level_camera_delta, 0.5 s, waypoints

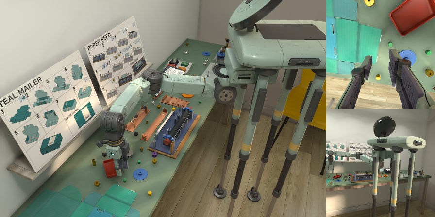R -176 930 812, 5 100 -5, 27 3 96, 32. Base. Camera 1826, 0 61 80, 100 0 0

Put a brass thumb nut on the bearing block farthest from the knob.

R389551499503432507500 B500500500
